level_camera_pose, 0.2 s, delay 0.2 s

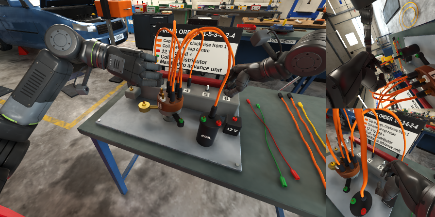R 204 256 394, -46 89 5, 9 -1 100, 8, tips 17 31 106, 18 63 108, 6 44 74, -10 40 66, -21 39 60. L -12 178 352, 75 38 54, -59 1 81, 8, tips 18 -30 107, 18 -64 108, 6 -43 74, -10 -40 66, -21 -39 59. Base. Head 0 30. Camera 448, 0 64 77, 100 0 0
R551564349454589505509499600008t500500500i500500500m500500500r500500500l500500500 L497544338575538554441501581008t500500500i500500500m500500500r500500500l500500500 B500500500 E500500

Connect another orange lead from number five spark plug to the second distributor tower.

R554564334469595498493500600008t500500499i500499499l501500500 L494544312546579541432501573008i500501500l500500499 E499501
